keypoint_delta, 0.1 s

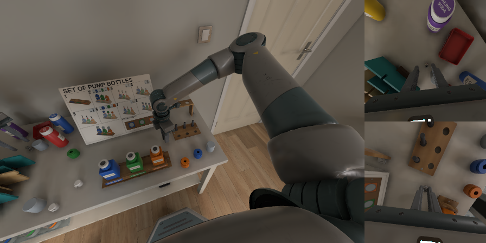R -85 552 375, 0 100 0, 55 1 -84, 15. L -800 525 321, 0 100 0, 29 0 96, 42. Base. Camera 1382, 1 74 67, 100 -1 0

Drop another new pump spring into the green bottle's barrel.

R497480497503501496498500504 L500500500500500501500500501 B500500500
